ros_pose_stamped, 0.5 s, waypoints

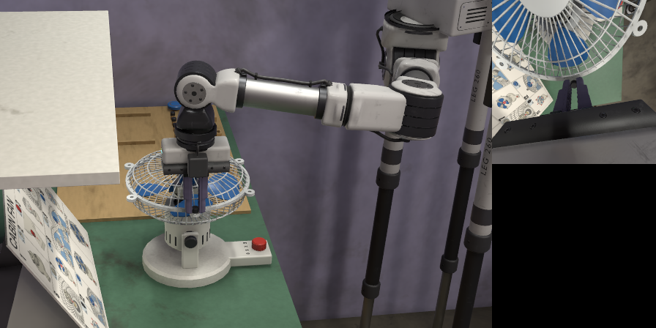R 795 111 205, 0 0 -100, -93 36 0, 12. Base. Camera 1358 1205 930, -46 -76 -46, -87 50 4
pose: {position: {x: 0.7947, y: 0.1111, z: 0.2048}, orientation: {x: 0.567, y: -0.824, z: -0.001, w: 0.001}}
gripper: {position: 0.0115}
base: {forward: 0.0000, left: 0.0000, turn_left: 0.000}

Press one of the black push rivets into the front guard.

pose: {position: {x: 0.7948, y: 0.1111, z: 0.2058}, orientation: {x: 0.567, y: -0.824, z: -0.003, w: 0.006}}
gripper: {position: 0.0235}
base: {forward: 0.0001, left: 0.0000, turn_left: 0.000}
